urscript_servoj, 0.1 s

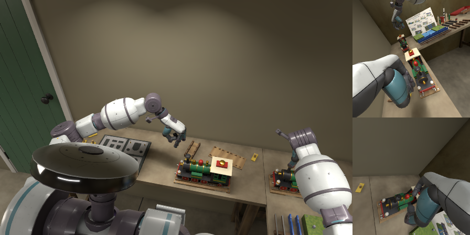R joints 152 94 -114 108 59 -83 60, 602 -684 254, 0 0 -100, 69 -73 0, 18, tips 24 32 133, 25 85 135, 9 55 93. L joints 102 27 -68 100 97 -73 -16, 643 -105 201, -13 -2 -99, -5 100 -1, 0, tips 30 -55 100, 26 -59 154, 8 -54 93. Torso joints 443. Base. Camera -212 -284 1115, 75 15 -64, 21 -98 1
servoj([2.6567, 1.6362, -1.9824, 1.8859, 1.0385, -1.4542, 1.0462]) # right
rq_move(217) # right
set_thumb([0.024, 0.032, 0.133]) # right
set_index([0.025, 0.085, 0.135]) # right
set_middle([0.009, 0.055, 0.093]) # right
servoj([1.7739, 0.4673, -1.1788, 1.7403, 1.6928, -1.2764, -0.2810]) # left
rq_move(255) # left
set_thumb([0.030, -0.055, 0.100]) # left
set_index([0.026, -0.059, 0.154]) # left
set_middle([0.008, -0.054, 0.093]) # left
set_torso([0.443])
set_base([0.000, 0.000, 0.0000])

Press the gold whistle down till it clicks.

servoj([2.6578, 1.6357, -1.9812, 1.8865, 1.0376, -1.4564, 1.0460]) # right
servoj([1.7925, 0.6077, -1.1516, 1.8790, 1.6634, -1.2806, -0.2236]) # left
set_thumb([0.030, -0.055, 0.099]) # left
set_index([0.025, -0.059, 0.154]) # left
set_base([0.000, 0.000, 0.0001])
